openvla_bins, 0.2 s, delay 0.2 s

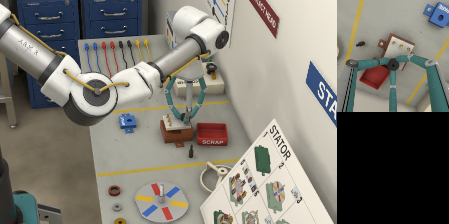R 47 14 1565, -4 79 61, -7 -61 79, 22, tips 0 -16 199, 16 5 198, -16 10 199. Base. Camera 1018, 4 -80 -60

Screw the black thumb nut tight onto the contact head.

128 128 128 128 128 128 24 128 126 129 131 124 129 129 131 128 128 128 128
